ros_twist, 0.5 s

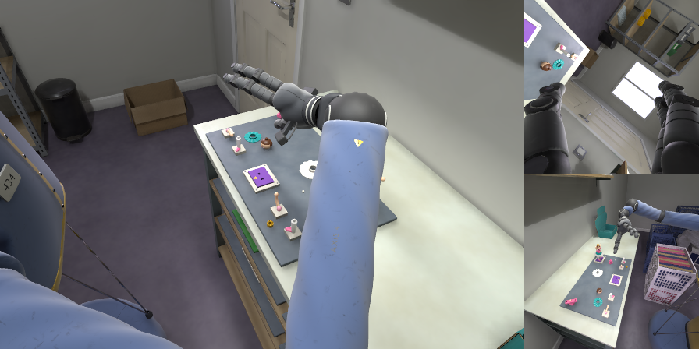R 673 45 317, -32 89 -34, -58 10 81, 152, tips 0 -92 177, 15 90 178, -15 90 178. Camera 442 -633 764, 24 68 -69, 95 -33 1

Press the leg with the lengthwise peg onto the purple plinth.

twist: {linear: {x: -0.057, y: 0.178, z: 0.002}, angular: {x: -0.16, y: -0.11, z: 0.27}}
gripper: {position: 0.152}
thumb: {thumb_x: 0.000, thumb_y: 0.000, thumb_z: 0.000}
index: {index_x: 0.000, index_y: 0.000, index_z: 0.000}
middle: {middle_x: 0.000, middle_y: 0.000, middle_z: 0.000}
